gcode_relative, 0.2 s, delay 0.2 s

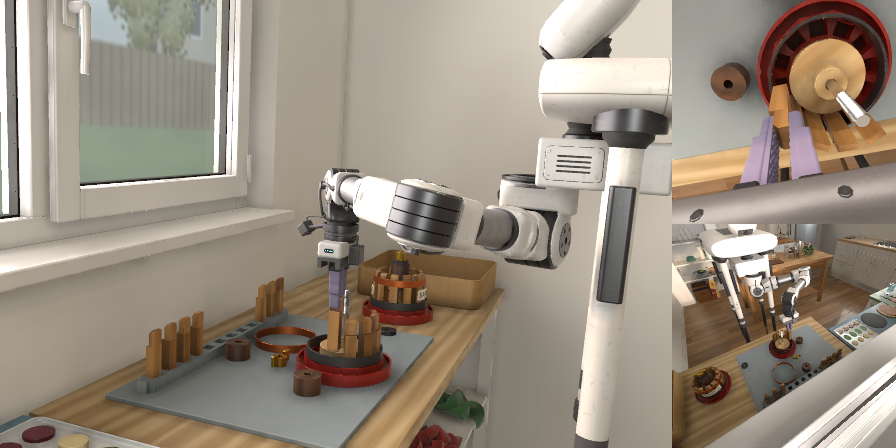R 592 55 170, 1 0 -100, 0 -100 0, 11. Base. Camera 147 1206 494, 36 -92 -14, -93 -37 5

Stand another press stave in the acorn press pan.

G91 G1 X0.8 Y1.1 Z-18.1 A0.0 B0.0 C0.0 S0.0
